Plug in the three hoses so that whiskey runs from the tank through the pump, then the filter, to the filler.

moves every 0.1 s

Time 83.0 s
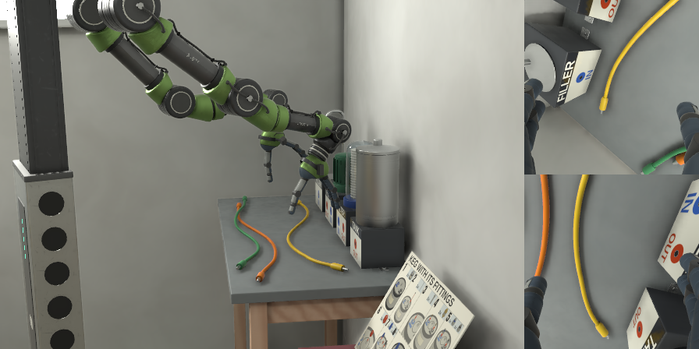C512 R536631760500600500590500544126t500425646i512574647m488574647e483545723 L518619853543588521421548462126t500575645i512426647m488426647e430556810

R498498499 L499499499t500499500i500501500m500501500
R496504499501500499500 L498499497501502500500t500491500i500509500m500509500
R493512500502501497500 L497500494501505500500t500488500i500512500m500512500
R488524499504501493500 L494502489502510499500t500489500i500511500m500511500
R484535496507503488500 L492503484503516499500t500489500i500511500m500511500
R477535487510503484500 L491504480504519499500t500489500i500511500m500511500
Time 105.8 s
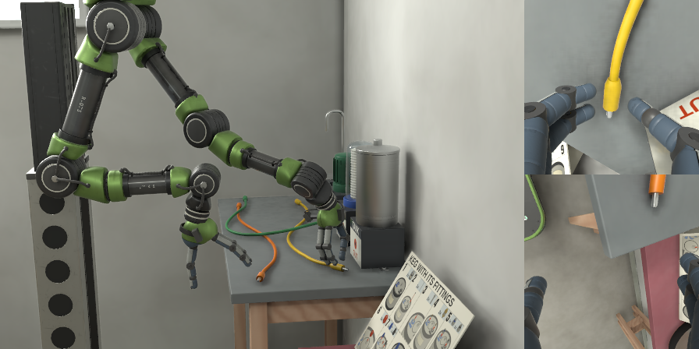C512 R472648669541591502591459498126t500425646i512574647m488574647e378584668 L547655710512599488566501575031t500525646i512477647m488476647e460569745

L499513501
hold
hold
hold
Li500499500
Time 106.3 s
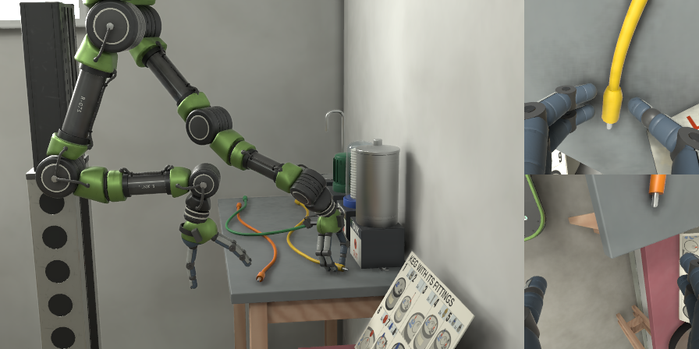C512 R471648669541591502591459498126t500425646i512574647m488574647e378584668 L547658710513598488566500575031t500525646i512477646m488476647e461567744

hold
Lt500494500i500504501m500506500
Li500504501
Lt500494500
Lt500494500i500506500m500506500
Lt500494500i500506500m500506500
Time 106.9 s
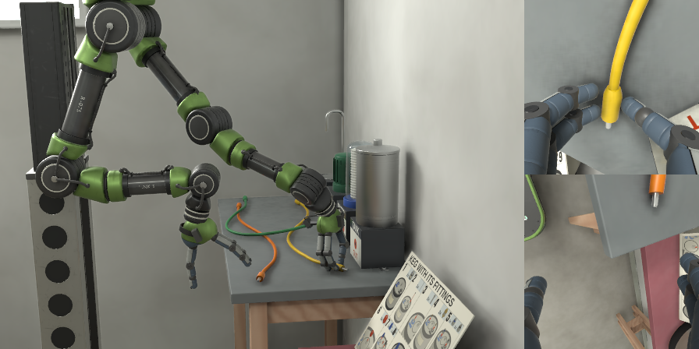C512 R471648669541591502591459498126t500425646i512574647m488574647e378584668 L547658709513598488566501575019t500517646i512480647m488483647e462567744

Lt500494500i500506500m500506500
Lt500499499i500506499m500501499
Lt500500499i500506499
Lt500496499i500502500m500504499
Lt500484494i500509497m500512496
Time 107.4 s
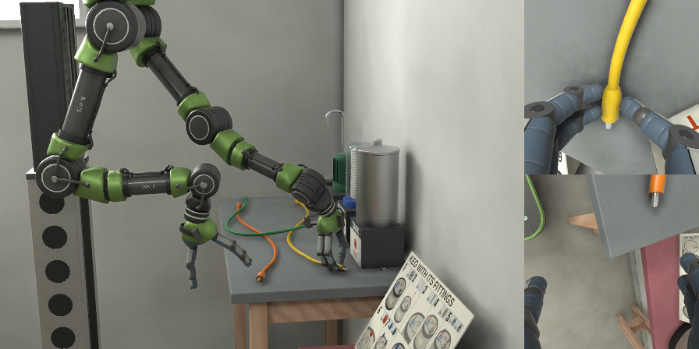C512 R471648669541591502591459498126t500425646i512574647m488574647e378584668 L547658709513598488566501575015t500516646i512484647m488484647e461567744

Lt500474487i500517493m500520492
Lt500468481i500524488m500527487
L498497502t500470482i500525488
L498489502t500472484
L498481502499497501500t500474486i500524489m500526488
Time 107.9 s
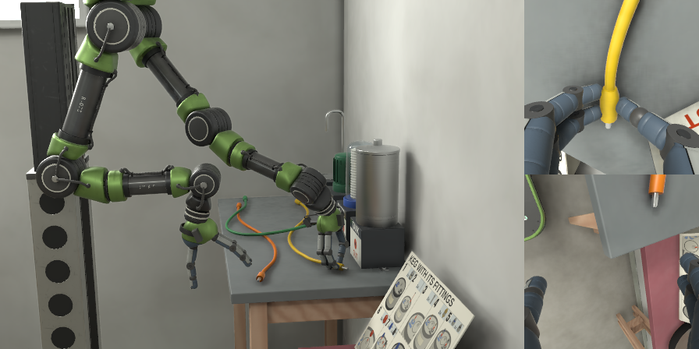C512 R472648669541591502591459498126t500425646i512574647m488574647e378584668 L547657710513598488566500575011t500512644i512483647m488484647e461568745

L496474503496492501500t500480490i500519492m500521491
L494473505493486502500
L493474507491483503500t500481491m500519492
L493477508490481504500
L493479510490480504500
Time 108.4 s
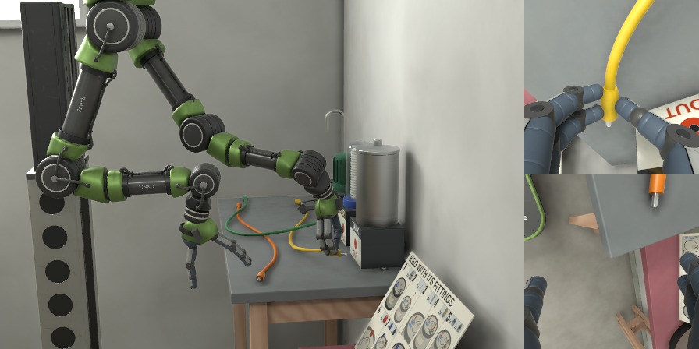C512 R471648669541591502591459498126t500425646i512574647m488574647e378584668 L545647712513597481550511586010t500512644i512484647m488486647e456573749

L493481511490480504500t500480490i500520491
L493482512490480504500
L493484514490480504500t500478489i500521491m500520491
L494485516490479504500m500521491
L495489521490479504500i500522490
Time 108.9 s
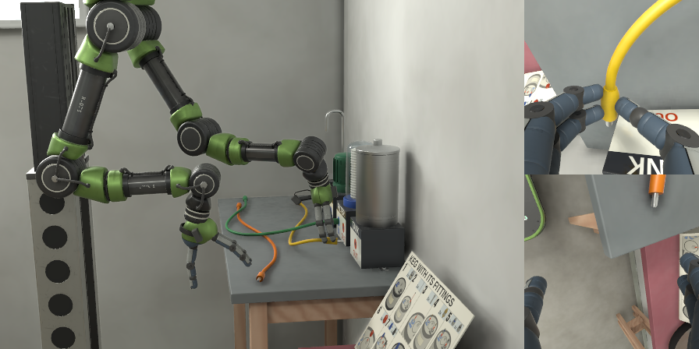C512 R471648669541591502591459498126t500425646i512574647m488574647e378584668 L543641716515595472525524594010t500512644i512484646m488486647e453576754

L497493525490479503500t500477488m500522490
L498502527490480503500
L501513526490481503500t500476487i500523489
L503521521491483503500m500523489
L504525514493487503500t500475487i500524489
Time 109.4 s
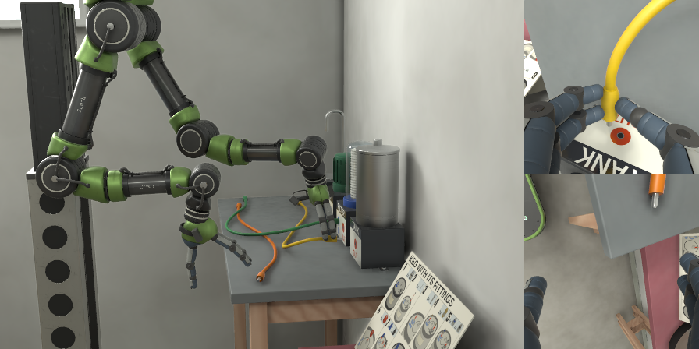C512 R471648669541591502591459498126t500425646i512574647m488574647e378584668 L543644726520591463496539592010t500512644i512484646m488486647e452579760

L503521507496492502500t500475486
L502513503t500474486i500525488m500524488
hold
Lt500473485m500525488
hold
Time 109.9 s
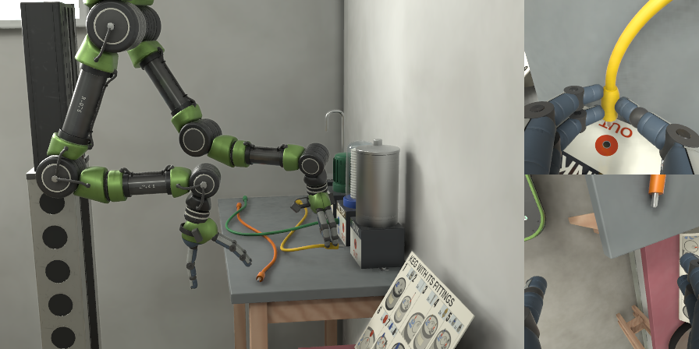C512 R471648669541591502591459498126t500425646i512574647m488574647e378584668 L544648727521590462491541591009t500512644i512484646m488487647e453578761

hold
L503499502500501497500
L508499503500502495500
L513499504500502493500
L516499504501502493500
L516499503501502494500
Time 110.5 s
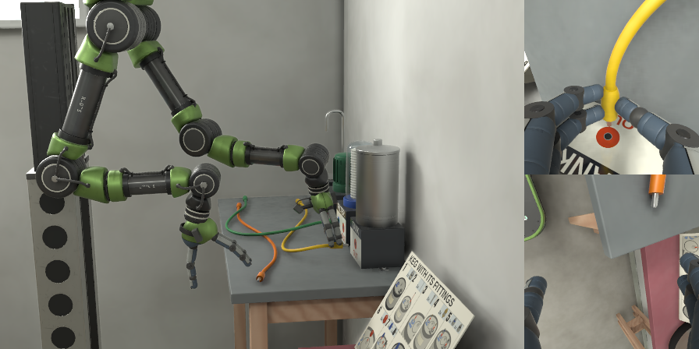C512 R471648669541591502591459498126t500425646i512574647m488574647e378584668 L548648728526589462495541591009t500512644i512484646m488487647e454578761

L515499502
L513499502
L511499502
L507499502i500526487
Lt500474486m500524488
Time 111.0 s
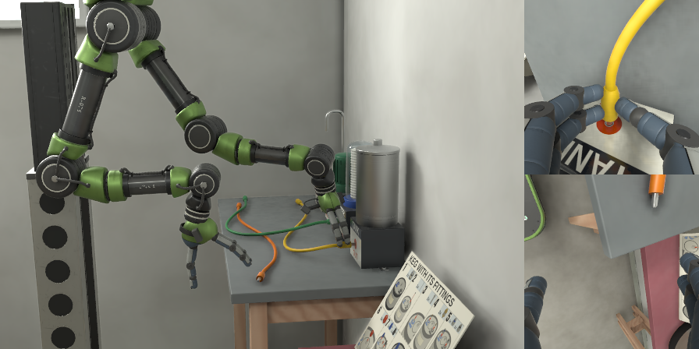C512 R471648669541591502591459498126t500425646i512574647m488574647e378584668 L553648728528588462498540591009t500512644i512484646m488487647e458575761

Lt500478489i500522489m500521490
Lt500482492i500519491m500518492
Lt500486494i500516493m500515493
Lt500486495i500515494m500514494
L503499501
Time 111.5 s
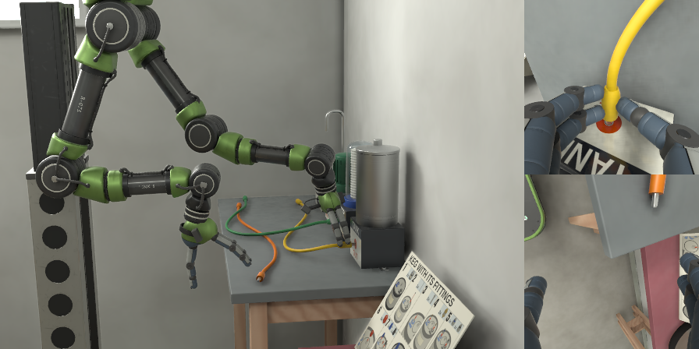C512 R471648669541591502591459498126t500425646i512574647m488574647e378584668 L554648729528588462498540591010t500513645i512485646m488487646e458575761

L506499501
L510499501
L513499502
L514499502
L514499502
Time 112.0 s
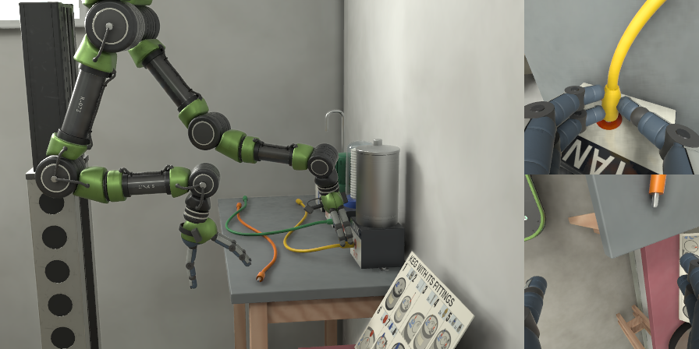C512 R471648669541591502591459498126t500425646i512574647m488574647e378584668 L555648729527588462498540591010t500513646i512485646m488487646e461573760

L515498502t500482491i500512495m500513495
L515499502
hold
hold
L507499501t500483492i500515495m500515495
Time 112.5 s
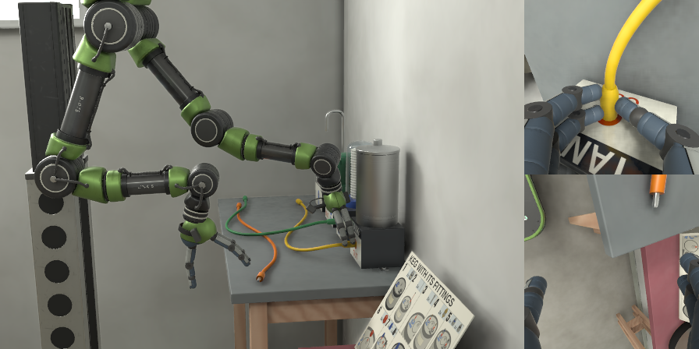C512 R471648669541591502591459498126t500425646i512574647m488574647e378584668 L557648729527588462498540591010t500512644i512483646m488486646e463571760

L503499501
L500499500t500482491i500517494m500516494
L498499500
L498499500
hold
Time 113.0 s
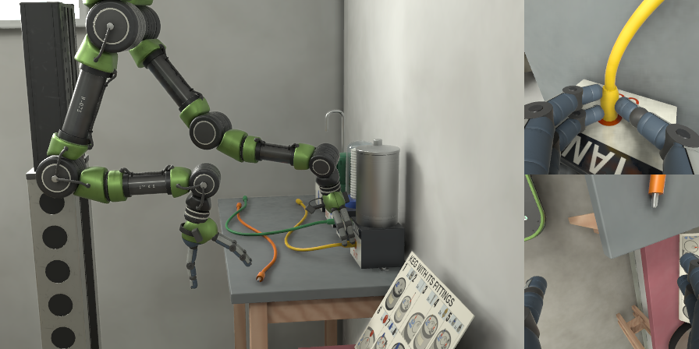C512 R472648669541591502591459498126t500425646i512574647m488574647e379584668 L557648729528588462498541591010t500512644i512483646m488486646e461573760

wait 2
Lt500486494i500512496m500512496
L500499501t500495498i500504499m500504499
Lt500501500i500499500m500499500
Lt500502500i500498500m500498500
Lt500503500i500497500m500497500
L499498500t500504500i500496500m500496500
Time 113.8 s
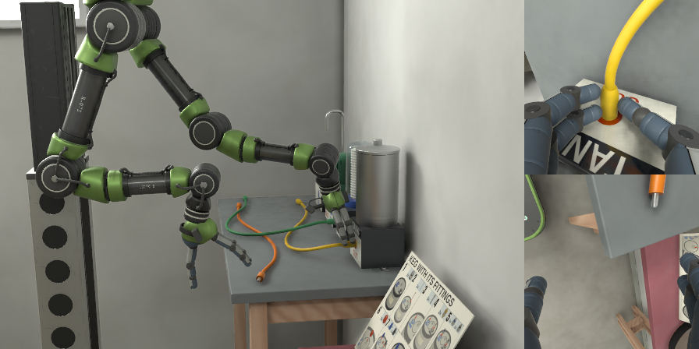C512 R471648669541591502591459498126t500425646i512574647m488574647e378584668 L557648729528588462498540591015t500514645i512481647m488484647e461573760

L496491500t500509500i500492500m500492500
L492484499500501500500t500508500i500495500
L484480496501506499500t500506500i500499500
L477479492502511498500i500501500m500498500
L472482489503517497500
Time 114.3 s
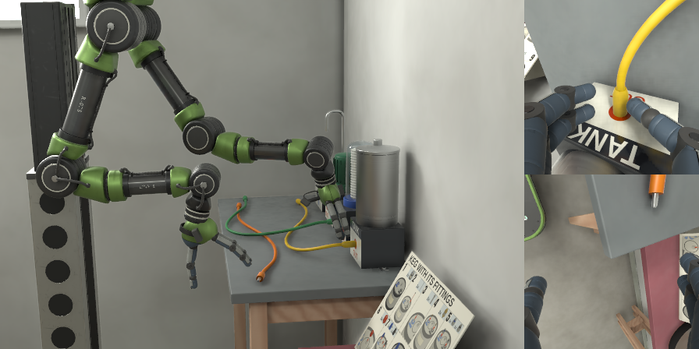C512 R471648669541591502591459498126t500425646i512574647m488574647e378584668 L552641727526588461505539592030t500524645i512476647m488476647e456576761

L470487487504521497500
L469491485505523496500t500501501
L470493485505524496500
L470494485505524496500
L470494485505524496500
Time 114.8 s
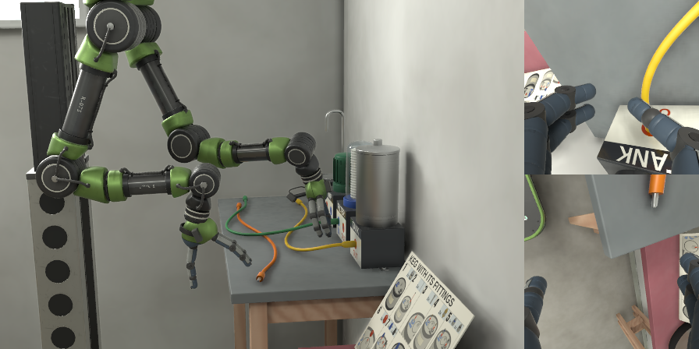C512 R471648669541591502591459498126t500425646i512574647m488574647e378584668 L540638721518590460536532588032t500525646i512476647m488476647e445582762

L470495484505524496500
L469496483505524496500
L469497483505524496500
L470498483505524496500
L470499484505524496500
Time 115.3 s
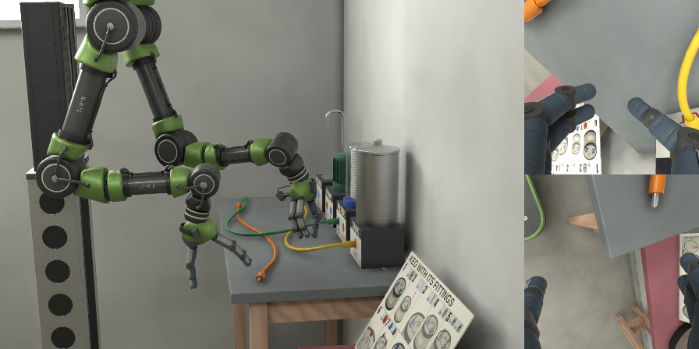C512 R471648669541591502591459498126t500425646i512574647m488574647e378584668 L529637714511592462562524575032t500525646i512476647m488476647e436586763

L470500484505524496500
L469500483505524496500
L469500483505524496500
L470500483505524496500
L470501483505524496500
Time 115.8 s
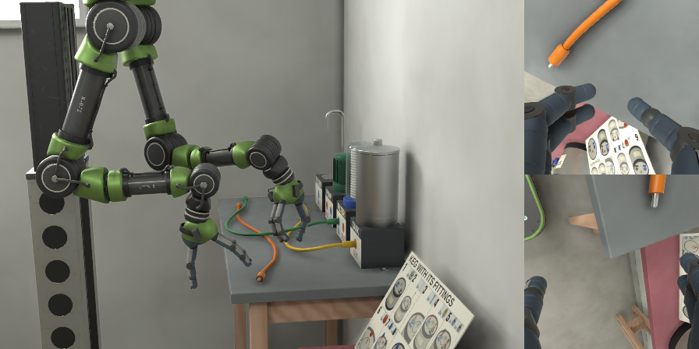C512 R471648669541591502591459498126t500425646i512574647m488574647e378584668 L516637707503595467586514548032t500525646i512476647m488476647e428589764

L470500483504524496500
L469501483505524496500
L469500483505524496500
L469501483505524496500
L470501483504524496500
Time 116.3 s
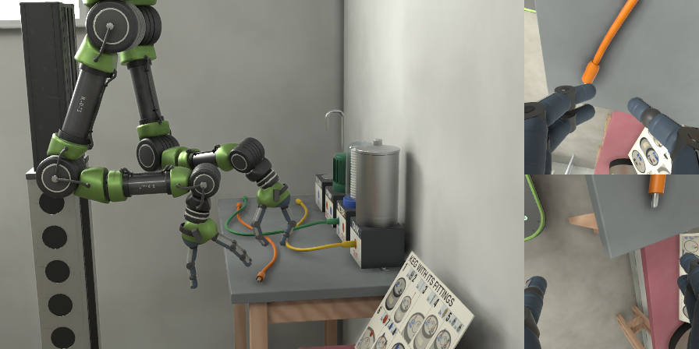C512 R471648669541591502591459498126t500425646i512574647m488574647e379584668 L505638700499596474598507521032t500525646i512476647m488476647e422590766

L472503484504523496500
L476508486505523496500
L481513489505522496500
L487516493504519497500
L493515497502514498500
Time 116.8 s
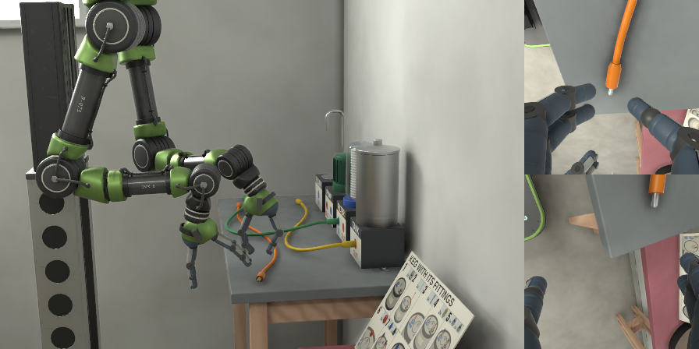C512 R471648669541591502591459498126t500425646i512574647m488574647e378584668 L496642694497598482599501488032t500525646i512476647m488476647e418591767

L497511499501508499500
hold
L499502501
hold
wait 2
L500509500
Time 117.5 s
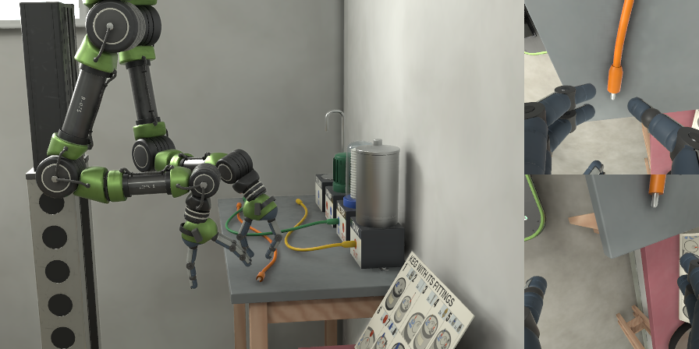C512 R471648669541591502591459498126t500425646i512574647m488574647e378584668 L496644694496598483599501483032t500525646i512476647m488476647e418591767

L501519500
L501529500
L501534500500500499500
L501531500
L500524500
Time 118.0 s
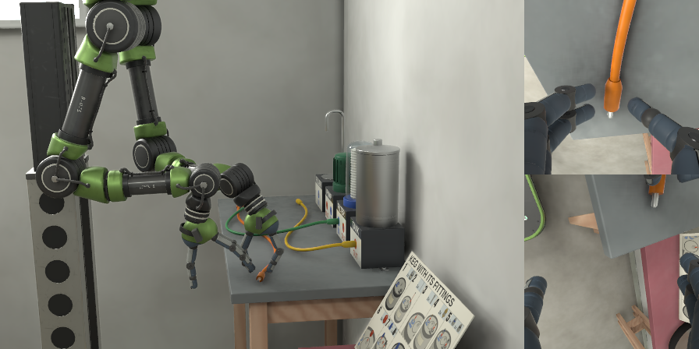C512 R471648669541591502591459498126t500425646i512574647m488574647e378584668 L496654694496598483599501483032t500525646i512476647m488476647e419591766

hold
L499506500
hold
hold
hold
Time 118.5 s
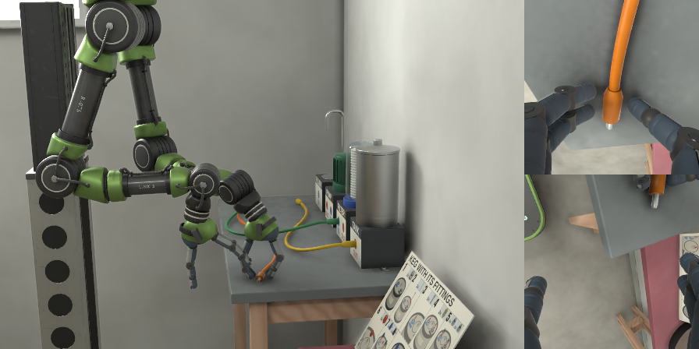C512 R471648669541591502591459498126t500425646i512574647m488574647e378584668 L496658694497598483599500483031t500525646i512477646m488476647e419590766

Lt500494500i500504501m500505500
hold
Lt500494500m500505500
Lt500494500i500505500m500505500
Lt500494500i500506500m500505500
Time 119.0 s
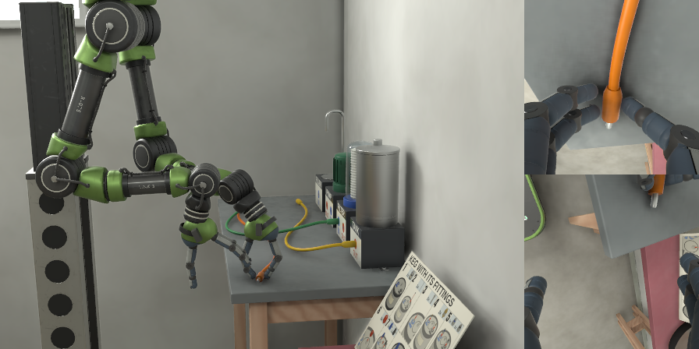C512 R471648669541591502591459498126t500425646i512574647m488574647e378584668 L496658694497598483599500483020t500517646i512479647m488482647e419590766

Lt500494500m500505500
Lt500499500i500506500m500501500
Lt500500499i500506500
Li500506500
Lt500497499i500501499m500502499
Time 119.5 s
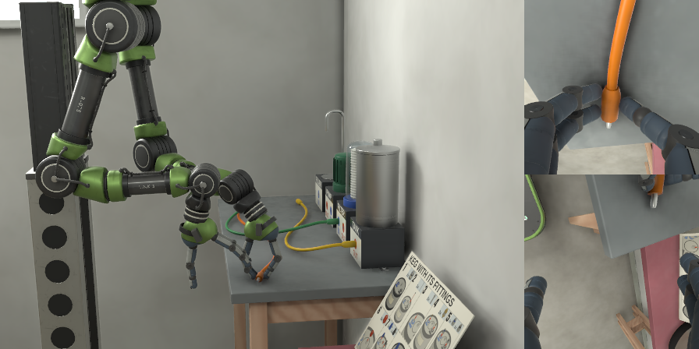C512 R471648669541591502591459498126t500425646i512574647m488574647e378584668 L496658694497598483599500483016t500516646i512483647m488483647e419590766

Lt500486495i500509497m500510497
Lt500475488i500517493m500519492
L500501501t500469482i500525489m500526488
Lt500472483
L500497501t500473484i500526488
